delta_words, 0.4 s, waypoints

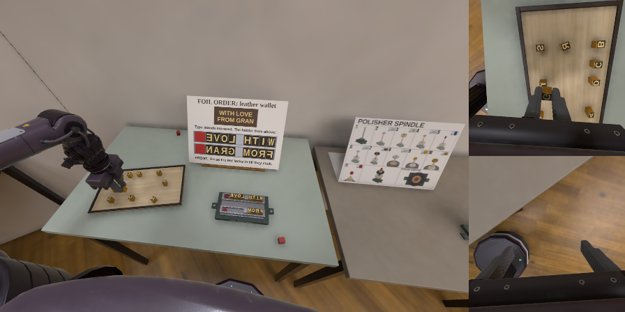R 661 568 -38, 0 100 0, 83 0 -56, 110. L -418 555 336, 0 100 0, 4 0 100, 16. Base. Head 11 49. Camera 655, 0 75 66, 100 0 0

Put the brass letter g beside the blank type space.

R right 1 L right 157 up 2 near 25 cw 1 close 16 B500500500 E499500
